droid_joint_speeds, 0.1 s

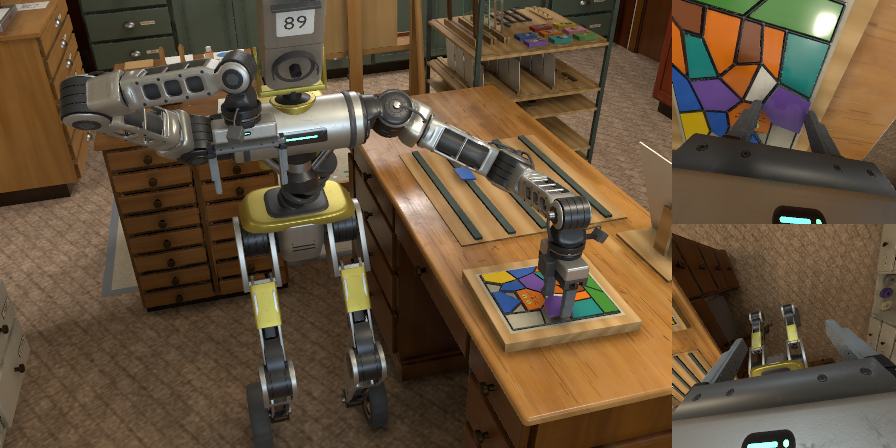R joints 136 39 -97 110 -48 99 -107, 318 -126 352, 0 0 -100, 0 -100 0, 110. L joints 42 55 -27 80 -120 103 95, 466 447 57, 1 1 -100, 100 -3 1, 61. Torso joints 345. Base. Camera 1397 -177 931, -83 16 -54, 22 98 -5

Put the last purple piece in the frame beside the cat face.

[0.00, 0.00, 0.00, 0.00, 0.00, 0.00, 0.00, 0.00, -0.04, -0.02, -0.02, -0.03, -0.02, -0.07, -0.01, 0.47, 0.000, 0.000, 0.000, 0.00]
